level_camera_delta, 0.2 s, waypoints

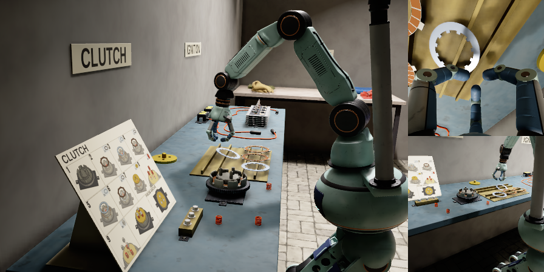R 67 411 1611, -10 99 2, -97 -10 24, 24, tips 0 -20 132, 17 11 133, -18 10 132. Base. Camera 476, 1 24 97, 100 -3 0

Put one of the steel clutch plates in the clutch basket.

R507507499503508518499t500500501i500500500m500500500 B499500500
